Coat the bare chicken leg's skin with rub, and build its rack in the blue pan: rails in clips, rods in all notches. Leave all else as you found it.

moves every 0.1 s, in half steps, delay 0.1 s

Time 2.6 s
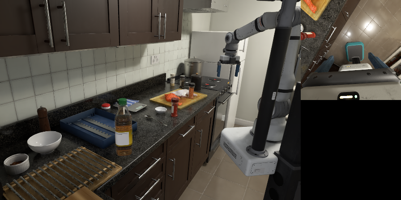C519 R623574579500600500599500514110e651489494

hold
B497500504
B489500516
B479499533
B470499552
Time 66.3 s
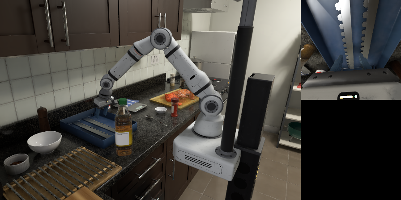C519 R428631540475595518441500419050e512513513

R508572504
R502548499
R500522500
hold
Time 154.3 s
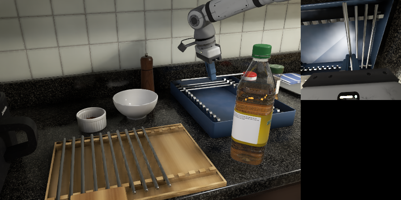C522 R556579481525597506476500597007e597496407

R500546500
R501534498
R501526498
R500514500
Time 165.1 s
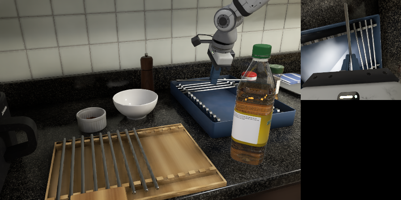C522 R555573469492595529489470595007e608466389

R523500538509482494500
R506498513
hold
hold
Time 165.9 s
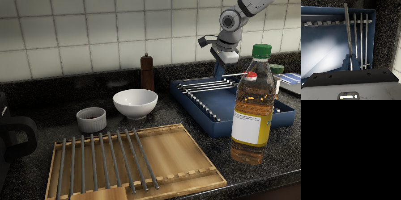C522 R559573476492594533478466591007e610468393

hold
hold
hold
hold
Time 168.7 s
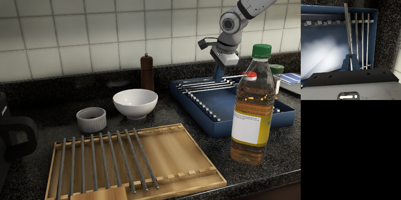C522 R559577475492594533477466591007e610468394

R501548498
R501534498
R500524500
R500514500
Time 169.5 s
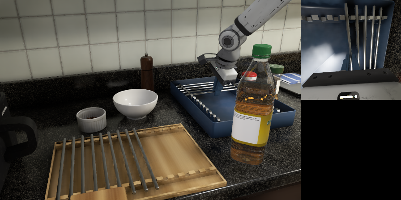C522 R559588475492594533477466591007e607474398

R500502500500500500510
R500502500500500500507
hold
R500498500
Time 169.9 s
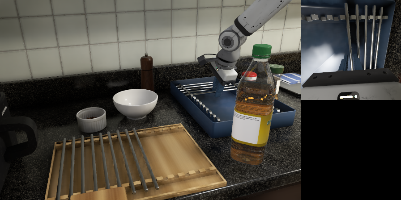C522 R559588475492594533477466591015e607474398

R500490496
R502458482
R497428463497506501500
R470424432491524506500
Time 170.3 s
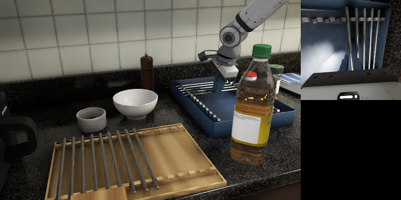C522 R559580471492594533478466592014e609468393

R438440407486542510500
R419454395482550510500
R415460391481554512500
R416468389482556510500
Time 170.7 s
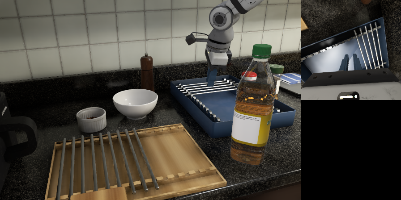C522 R546570453494596526508475596014e606463384

R413474389483556508500
R413488389481556507500
R414502388482556506500
R416520389485556505500
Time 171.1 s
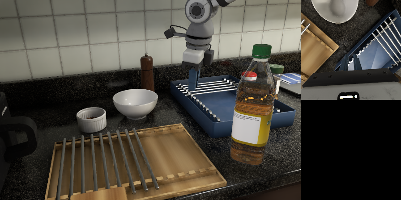C522 R528566430497599515548488587014e598463375

R418534390486554503500
R419534388486554503500
R419526388489556503500
R420522386489556503500
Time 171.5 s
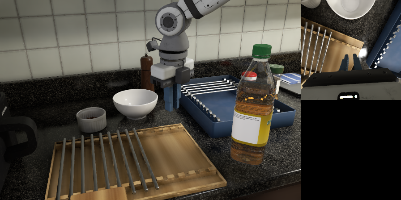C522 R510572406500600507579496561014e587470368

R425522390489554503500
R438518407492546502500
R455514432494534501500
R477506465497518501500
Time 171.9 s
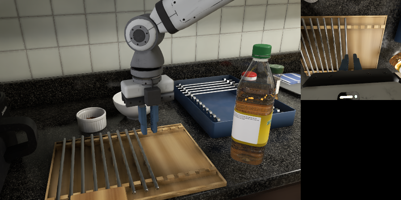C522 R495576384500600501596499529014e577478359

R493502489
hold
hold
hold
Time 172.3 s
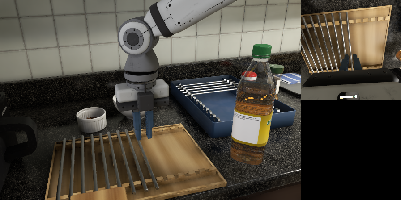C522 R493577381500600500597500524014e575480357

hold
hold
hold
hold
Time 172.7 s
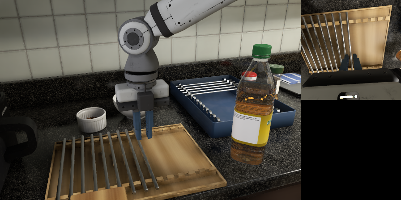C522 R493577382500600500597500524014e575480357

hold
hold
hold
hold
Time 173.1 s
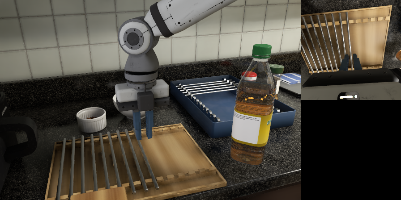C522 R493577382500600500597500524014e575480358

hold
hold
hold
hold
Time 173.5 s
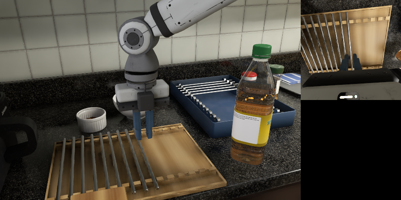C522 R493577382500600500597500524014e575480358

hold
hold
hold
hold
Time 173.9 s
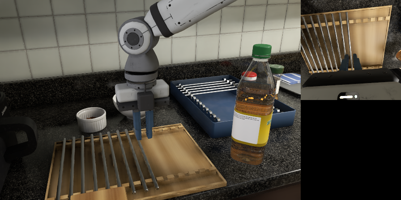C522 R493577382500600500597500524014e575480358

hold
hold
hold
hold
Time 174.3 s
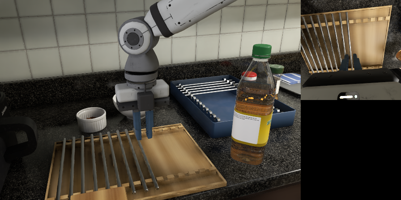C522 R493577382500600500597500524014e575480358

hold
hold
hold
hold
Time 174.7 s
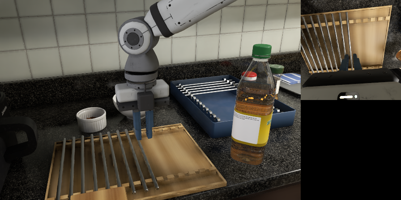C522 R493577382500600500597500524014e575480358

hold
hold
R499526502
R496550502
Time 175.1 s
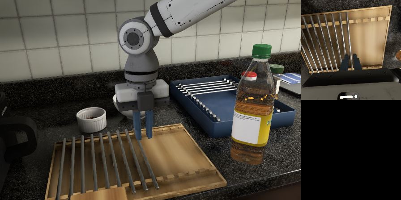C522 R493577382500600500597500524014e575480358

R496558502
R497546501
R500536500
R500526500
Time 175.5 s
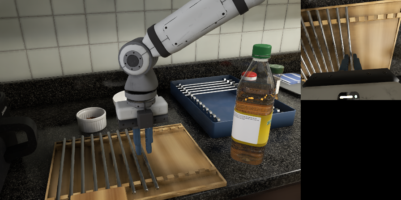C522 R493588382500600500597500524014e572485358

R500516500
hold
hold
R500498500500500500486
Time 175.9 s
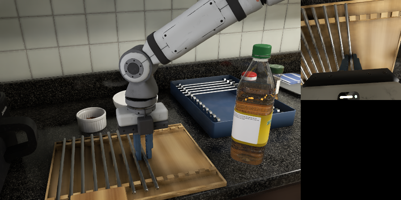C522 R493591382500600500597500524014e571487359

hold
hold
hold
hold
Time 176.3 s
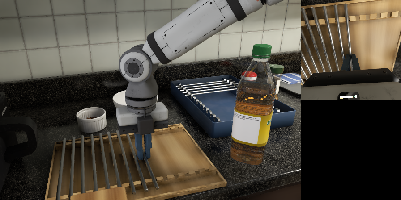C522 R493591382500600500597500524007e571487359

hold
hold
hold
hold
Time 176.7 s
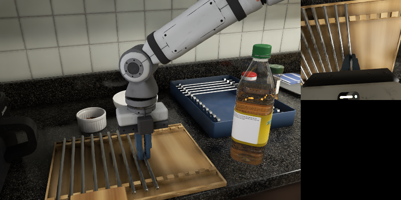C522 R493591382500600500597500524007e571487359

hold
hold
hold
hold
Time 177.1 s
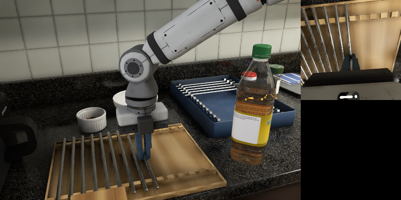C522 R493591382500600500597500524007e571487359

hold
R502460501
R506424509502494501500
R533414542505474503500
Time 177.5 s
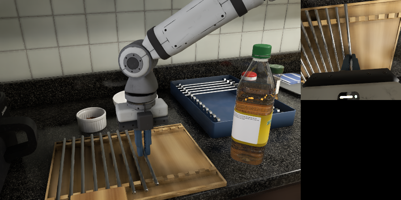C522 R493586382500600500597500524007e571485359

R560430578510454504500
R576450601511444502500
R582466607512440500500
R583482608511442497500
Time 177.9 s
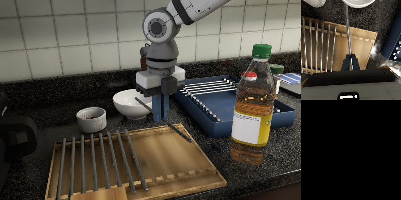C522 R506572399497600506583499555007e582472363

R584492611510444495500
R584500611509446494500
R585504609509446494500
R586504608510448495500
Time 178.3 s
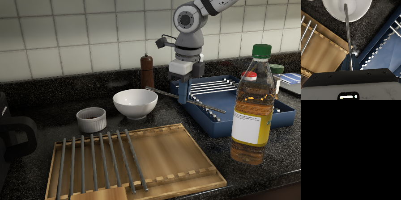C522 R523571423496599511554493584007e593466372

R586502608512446496500
R585500609513446494500
R587502611514446492500
R586504608514446490500
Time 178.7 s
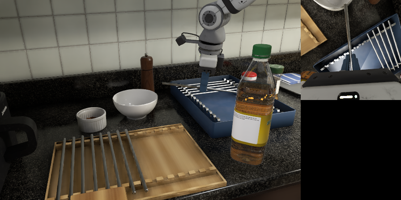C522 R542572446494598517516484597007e602464381

R584504604514448490500
R570504588512458491500
R553504566511468493500
R529502537508482495500
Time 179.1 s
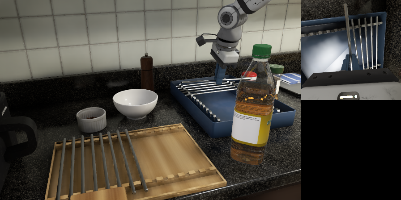C522 R558573466493597523481476595007e610465390

hold
hold
hold
hold
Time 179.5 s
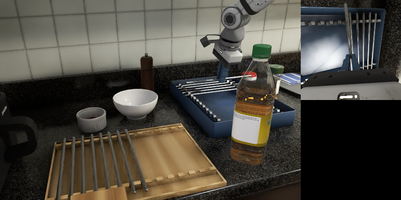C522 R560573469494597525476474594007e611466392

hold
hold
hold
hold
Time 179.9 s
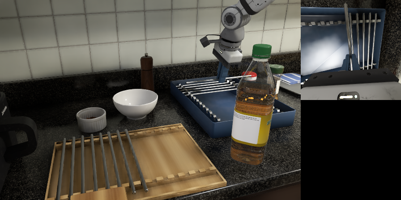C522 R560573469494597525476474594007e611466392

hold
hold
hold
hold
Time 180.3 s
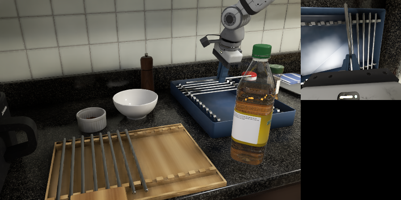C522 R560573469494597525476474594007e611466392

hold
hold
hold
hold
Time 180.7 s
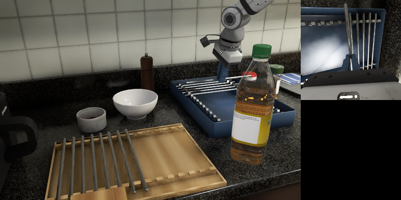C522 R560573469494597525476474594007e611466392

hold
hold
hold
hold
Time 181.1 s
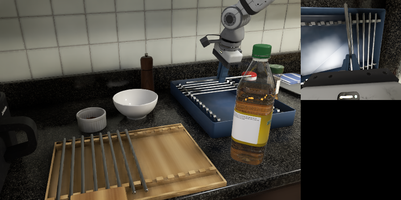C522 R560573469494597525476474594007e611466392

hold
hold
hold
hold
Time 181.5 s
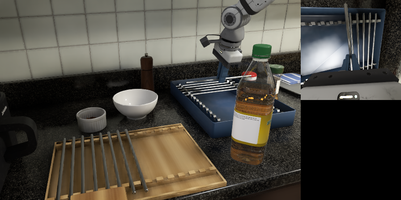C522 R560573469494597525476474594007e611466392

hold
hold
hold
hold
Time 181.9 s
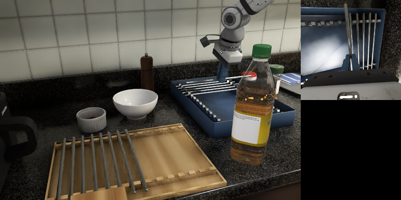C522 R560573469494597525476474594007e611466392

hold
hold
hold
hold
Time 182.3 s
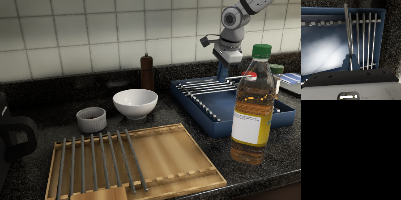C522 R560573469494597525476474594007e611466392

hold
hold
hold
hold
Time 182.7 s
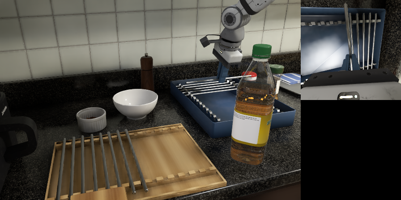C522 R560573469494597525476474594007e611466392

hold
hold
hold
hold
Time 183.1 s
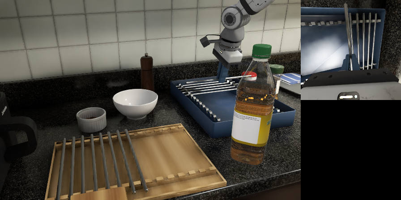C522 R560573469494597525476474594007e611466392

hold
hold
hold
hold
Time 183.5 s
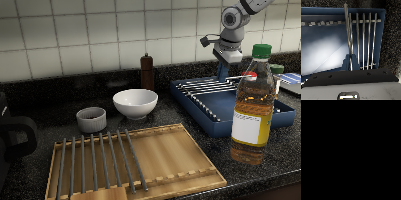C522 R560573469494597525476474594007e611466392

hold
hold
hold
hold
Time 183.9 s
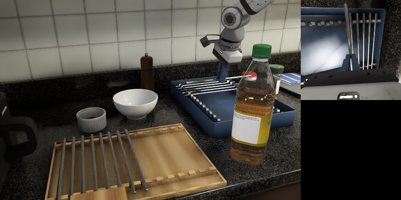C522 R560573469494597525476474594007e611466392

hold
hold
hold
hold
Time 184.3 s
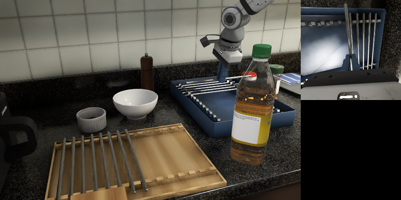C522 R560573469494597525476474594007e611466392

hold
hold
hold
hold
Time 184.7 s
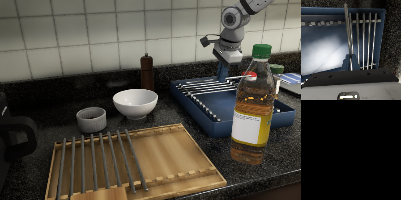C522 R560573469494597525476474594007e611466392

hold
hold
hold
hold
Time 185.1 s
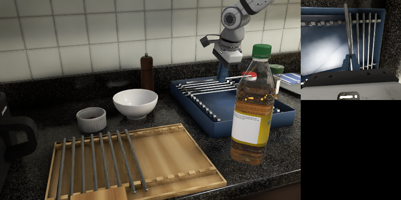C522 R560573469494597525476474594007e611466392

hold
hold
hold
hold
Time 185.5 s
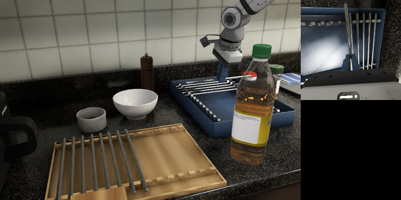C522 R560573469494597525476474594007e611466392

hold
hold
hold
hold
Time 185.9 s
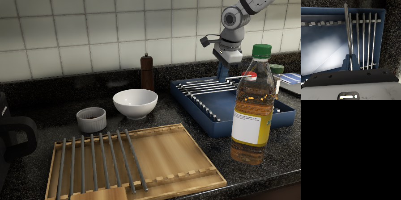C522 R560573469494597525476474594007e611466392

hold
hold
hold
hold
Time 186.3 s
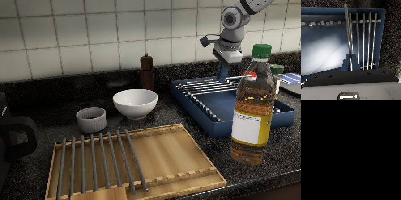C522 R560573469494597525476474594007e611466392

hold
hold
hold
hold
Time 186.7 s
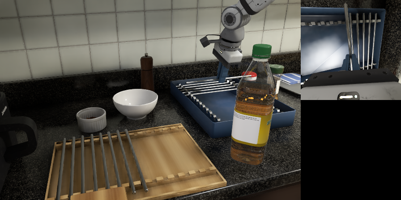C522 R560573469494597525476474594007e611466392

hold
hold
hold
hold
